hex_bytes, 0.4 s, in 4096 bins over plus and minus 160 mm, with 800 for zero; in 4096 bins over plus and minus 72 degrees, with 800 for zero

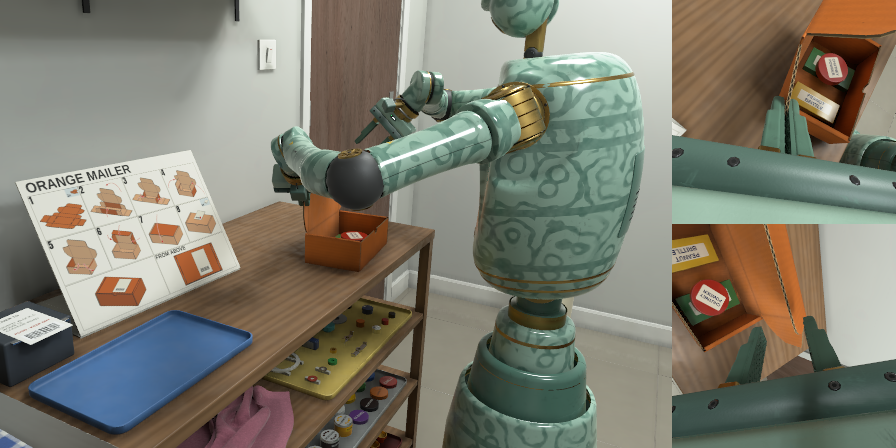R 85 268 1499, -64 74 21, -67 -67 32, 40. L -62 364 1323, 8 69 72, 100 -3 -7, 2. Base. Camera 535, 1 30 95, 100 -3 0

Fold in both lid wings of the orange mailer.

54A81289B9F5A1F8EEA23800800800800800800F8D800800800
